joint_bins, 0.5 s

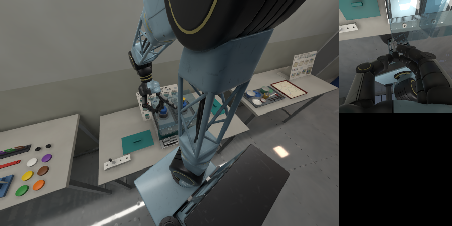R joints -23 0 -31 128 -2 72 110, 395 -56 479, -34 2 -94, -43 -89 14, 13, tips 0 -18 176, 30 11 176, 0 18 178, -30 108 170. Torso joints 587. Base. Camera -1 156 992, 49 -39 -78, -62 -79 0

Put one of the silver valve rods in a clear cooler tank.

156 153 108 149 138 86 108 0 128 128 128 128 128 128 128 128 128 128 128 128 128 128 128 128
